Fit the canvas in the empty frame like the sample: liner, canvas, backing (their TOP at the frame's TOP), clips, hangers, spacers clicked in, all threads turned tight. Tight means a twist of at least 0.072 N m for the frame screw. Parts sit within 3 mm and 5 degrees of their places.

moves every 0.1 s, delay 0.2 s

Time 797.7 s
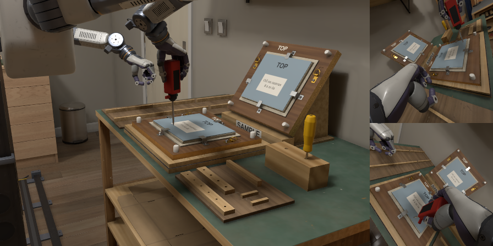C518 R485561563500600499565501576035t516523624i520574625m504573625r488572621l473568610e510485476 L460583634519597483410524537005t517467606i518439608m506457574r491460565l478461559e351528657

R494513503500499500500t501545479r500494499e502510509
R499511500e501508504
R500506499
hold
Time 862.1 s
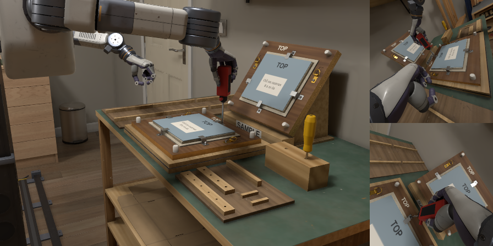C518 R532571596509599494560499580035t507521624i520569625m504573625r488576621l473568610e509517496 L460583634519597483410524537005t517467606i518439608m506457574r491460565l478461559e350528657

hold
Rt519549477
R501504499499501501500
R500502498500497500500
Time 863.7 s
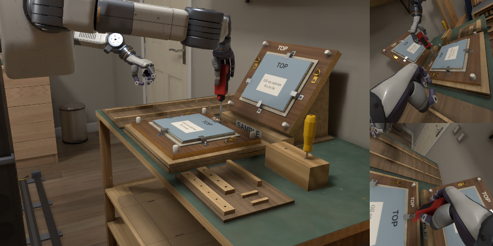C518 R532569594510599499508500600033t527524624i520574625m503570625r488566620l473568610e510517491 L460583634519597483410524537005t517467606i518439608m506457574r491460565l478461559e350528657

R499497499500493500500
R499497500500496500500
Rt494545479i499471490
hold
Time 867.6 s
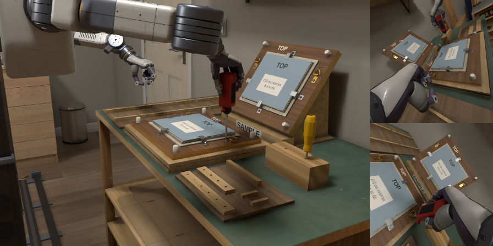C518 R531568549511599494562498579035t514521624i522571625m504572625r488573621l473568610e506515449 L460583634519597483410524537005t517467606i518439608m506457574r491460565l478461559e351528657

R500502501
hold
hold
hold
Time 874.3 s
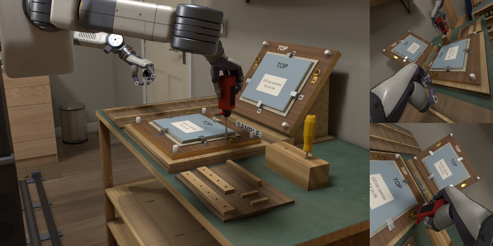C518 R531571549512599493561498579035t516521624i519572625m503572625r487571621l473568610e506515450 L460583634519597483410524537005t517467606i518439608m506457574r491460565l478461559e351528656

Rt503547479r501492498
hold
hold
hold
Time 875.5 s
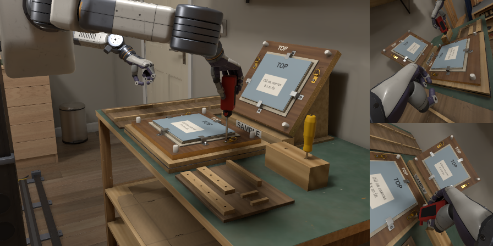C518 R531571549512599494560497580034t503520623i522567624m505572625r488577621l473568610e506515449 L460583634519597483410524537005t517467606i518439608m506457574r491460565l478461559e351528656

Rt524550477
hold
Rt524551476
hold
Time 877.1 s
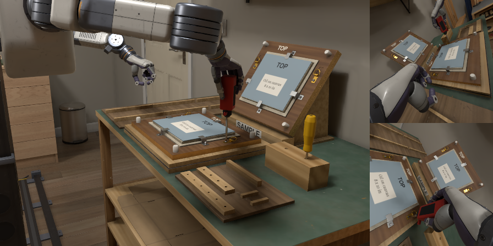C518 R531571549513599495548498588035t513520624i522570625m505572625r487574621l473568610e505514448 L461583634519597483410524537005t517467606i518439608m506457574r491460565l478461559e351528656

R498495499500483500500t514548476i498474491m499486495r501491498
R498495499501485500500
R498495498501485500500t509547477r501492498
R498495498501485499500e500494499
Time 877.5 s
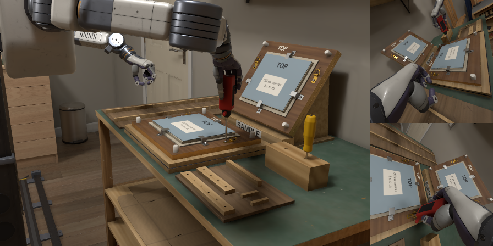C518 R531571548513599498524499597034t523522624i519573625m503571625r487569621l473568610e505513445 L461584634519597483410524537005t517467606i518439608m506457574r491460565l478461559e351528657

R498495498500485499500t503545479e500496499
R498495499500486499500e500500500
R498494499500489500500t497543480i502470490m502489496r501496499
R498493499501492500500t494542480
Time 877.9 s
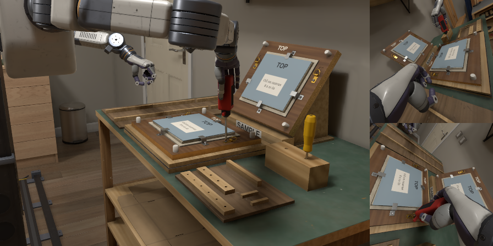C518 R531570547514599501500499600031t530525624i517574625m502569624r487565620l473568610e504512444 L461583634519597483410524537005t517467606i518439608m506457574r491460565l478461559e351528657

R498495499500495500500t491541480
R499499498t490541481r500498500
Rt489541481i504469490
Rt488542480
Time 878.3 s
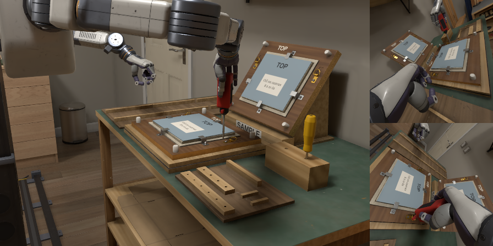C518 R530569547514599503489499599030t531526623i516574625m503569625r488563620l473568610e504512445 L460583634519597483410524537005t517467606i518439608m506457574r491460565l478461559e351528657

hold
Rt488543480m502488495r501495499
hold
Rt490544479i503470490r501493498
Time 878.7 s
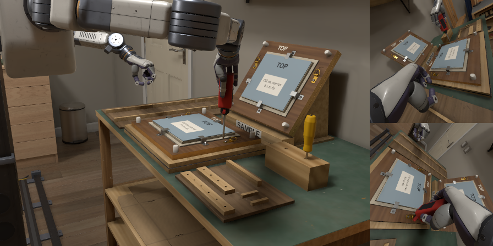C518 R531569547514599503490499599032t526524624i517574625m503570625r487566621l473568610e504512445 L460584634519597483410524537005t517467606i518439608m506457574r491460565l478461559e351528656

hold
hold
R498491500t495546478i500473491
R495484499500502500500
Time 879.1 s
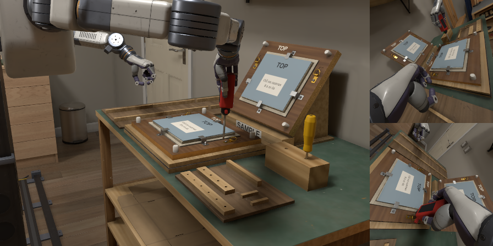C518 R530569547514599503490499599035t518521625i521572625m504571625r488570622l473568610e504512445 L460584634519597483410524537005t517467606i518439608m506457574r491460565l478461559e351528657

R488484498499511499500
R482491496499522499500
R478495496499530499500
R477498496499533499500t502548479i500476492r500489496
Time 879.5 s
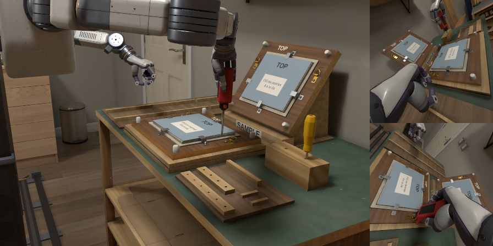C518 R527564546514599500500500600035t513520624i521570625m504571625r488571622l473568610e504510443 L461584634519597483410524537005t517467606i518439608m506457574r491460565l478461559e351528656

R478499497499534498500e504498509
R480501498499533498500
R487502499499524499500t503548479r501490497
R492505499500514500500
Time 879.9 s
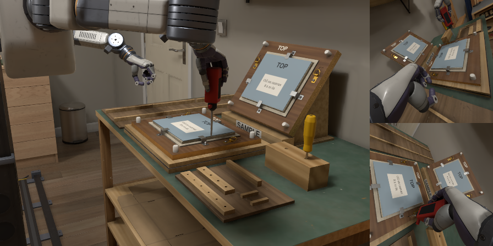C518 R518564544515599492545500589035t513520624i522570625m504571625r488572621l473568610e504509442 L460584634519597483410524537005t517467606i518439608m506457574r491460565l478461559e351528657

R497508499500507500500
R499509499
R500506500499500500500t504548479r500491498
hold
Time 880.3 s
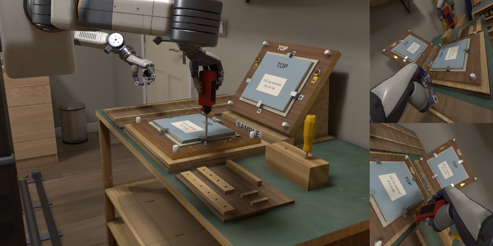C518 R515566543513599489562500579035t513520624i522570625m505572625r489572621l473568610e505511447 L460583634519597483410524537005t517467606i518439608m506457574r491460565l478461559e351528657

hold
hold
hold
R498500500503500499500
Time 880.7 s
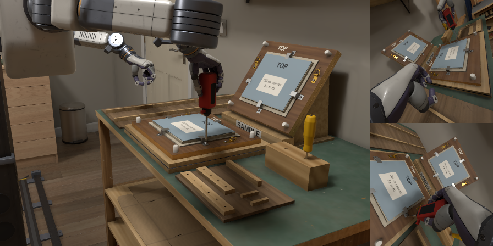C518 R515568544513598488561501579035t513520624i522570625m505572625r489572621l473568610e506511447 L460584634519597483410524537005t517467606i518439608m506457574r491460565l478461559e351528657

R496501501504500498500
R496501501503500499500t505548479i498476492
hold
R500499500
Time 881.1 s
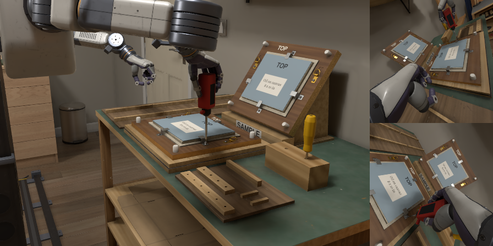C518 R514568544515599492561497579035t513520624i522570625m505572625r489572621l473568610e505512446 L460583634519597483410524537005t517467606i518439608m506457574r491460565l478461559e351528657

hold
hold
R499500500
R499501501
R499502501
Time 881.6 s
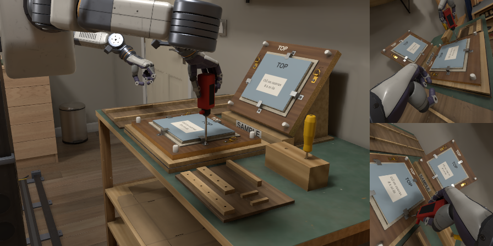C518 R514568544515599493561497579035t515521624i520571625m504571625r488572621l473568610e505513446 L460584634519597483410524537005t517467606i518439608m506457574r491460565l478461559e351528657

R500502500
hold
hold
hold
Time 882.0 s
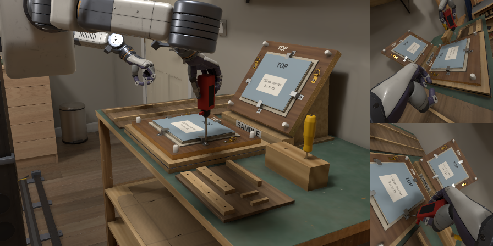C518 R514569544515599493561497579035t515521624i520571625m504571625r488572621l473568610e505513446 L460584634519597483410524537005t517467606i518439608m506457574r491460565l478461559e351528657

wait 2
R499500500
R499501500t505548479r500491498
R500503500
R500504500
R500505500
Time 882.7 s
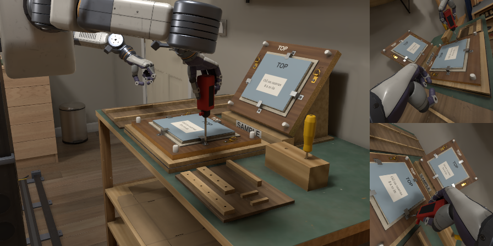C518 R514570544515599493561497579035t515521624i520571625m504571625r488571621l473568610e505513446 L460583634519597483410524537005t517467606i518439608m506457574r491460565l478461559e351528657

R500506500
R501506500
hold
hold
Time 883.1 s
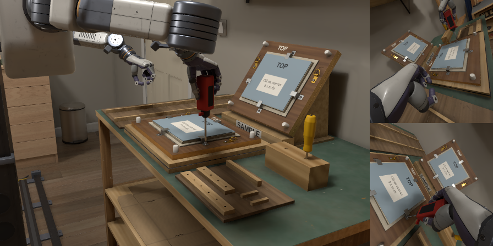C518 R514570544515599493561496579035t516521624i520571625m504571625r488571621l473568610e505514446 L460583634519597483410524537005t517467606i518439608m506457574r491460565l478461559e351528657

hold
hold
hold
hold
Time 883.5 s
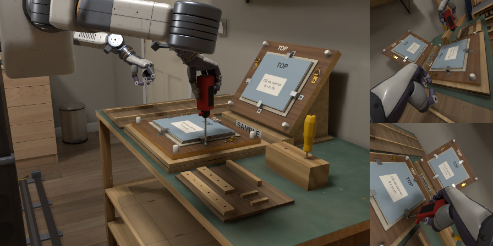C518 R514570544515599493561497579035t516521624i520571625m504571625r488571621l473568610e505514446 L460583634519597483410524537005t517467606i518439608m506457574r491460565l478461559e351528657

R501506499
hold
hold
hold
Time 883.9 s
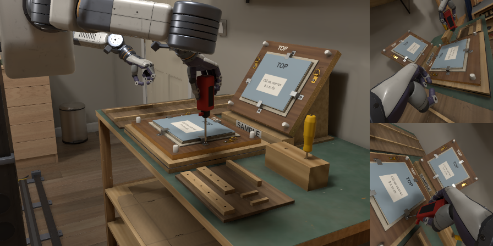C518 R514570544515599493561497579035t516521624i520571625m504571625r488571621l473568610e505514446 L460583634519597483410524537005t517467606i518439608m506457574r491460565l478461559e351528657

hold
hold
hold
hold
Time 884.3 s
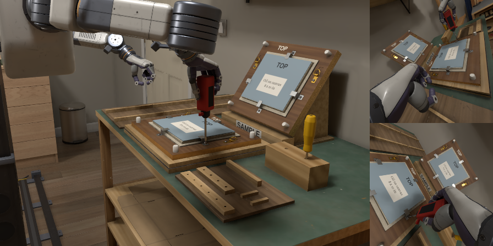C518 R514570544515599493561497579035t516521624i520571625m504571625r488571621l473568610e505514446 L460583634519597483410524537005t517467606i518439608m506457574r491460565l478461559e351528657

hold
hold
Rt503547478i501475491m500487495r500492498
hold
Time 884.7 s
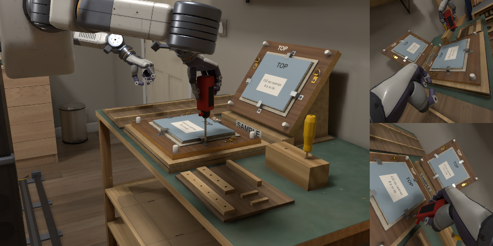C518 R514570544515599493561497579035t516521624i520571625m504571625r488571621l473568610e505514446 L460583634519597483410524537005t517467606i518439608m506457574r491460565l478461559e351528657

hold
R500506499
hold
hold
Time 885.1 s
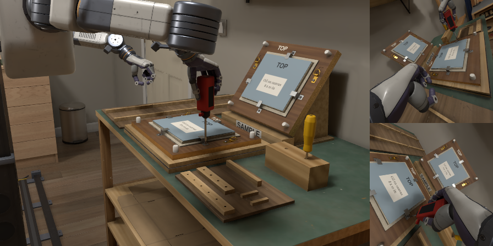C518 R514570544515599493561497579035t516521624i522571625m504571625r488571621l473568610e505514446 L460583634519597483410524537005t517467606i518439608m506457574r491460565l478461559e351528657

hold
hold
hold
hold
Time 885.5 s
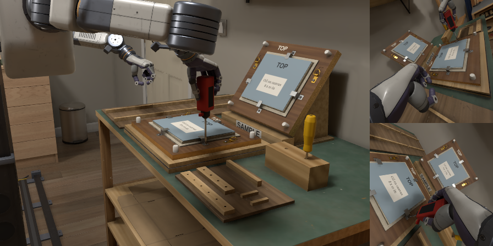C518 R514571544515599493561496579035t516521624i522571625m504571625r488571621l473568610e505514446 L460583634519597483410524537005t517467606i518439608m506457574r491460565l478461559e351528657

hold
hold
hold
R501505499
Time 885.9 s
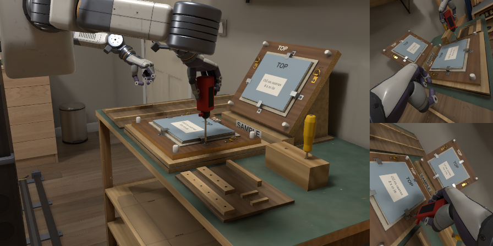C518 R514571544515599493561497579035t516521624i522571625m504571625r488571621l473568610e505514446 L460583634519597483410524537005t517467606i518439608m506457574r491460565l478461559e351528657

hold
hold
hold
hold
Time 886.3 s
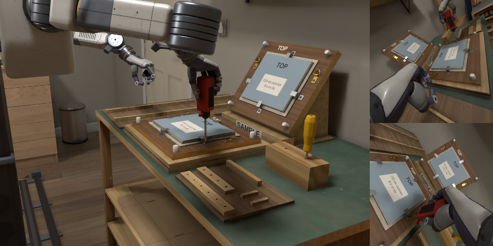C518 R514571544515599493561497579035t516521624i522571625m504571625r488571621l473568610e505514446 L460583634519597483410524537005t517467606i518439608m506457574r491460565l478461559e351528657

hold
hold
hold
hold
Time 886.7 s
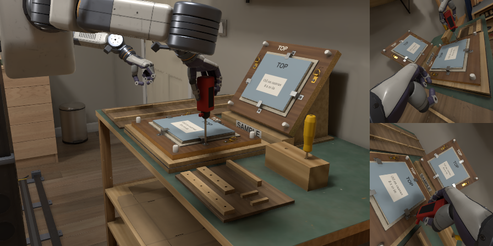C518 R514571544515599493561497579035t516521624i522571625m504571625r488571621l473568610e505514446 L460583634519597483410524537005t517467606i518439608m506457574r491460565l478461559e351528657

hold
hold
hold
hold
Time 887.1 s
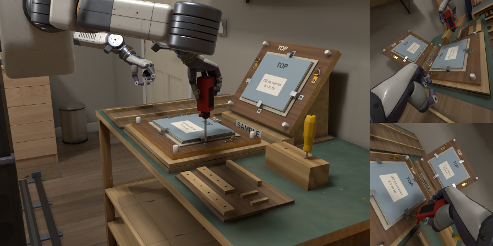C518 R514571544515599493561497579035t516521624i522571625m504571625r488571621l473568610e505514446 L460583634519597483410524537005t517467606i518439608m506457574r491460565l478461559e351528657

hold
hold
hold
hold
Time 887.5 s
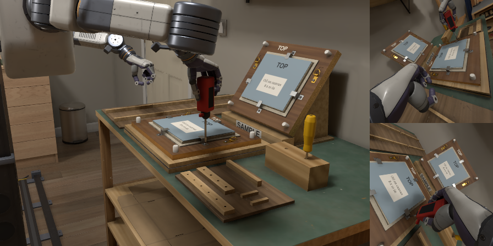C518 R514571544515599493561497579035t515521624i522571625m504571625r488571621l473568610e505514446 L460583634519597483410524537005t517467606i518439608m506457574r491460565l478461559e351528657

hold
hold
R500504500500501500500
hold
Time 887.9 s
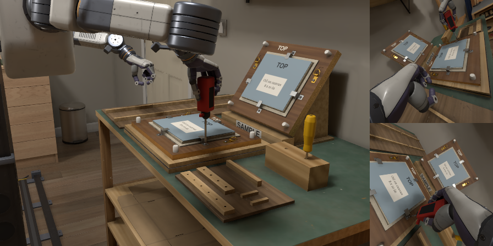C518 R514571544515599493561497579035t514520624i522570625m504571625r488572621l473568610e505514446 L460583634519597483410524537005t517467606i518439608m506457574r491460565l478461559e351528657

R501504499
R501504499
Rt510548479i498478492r500490498
hold
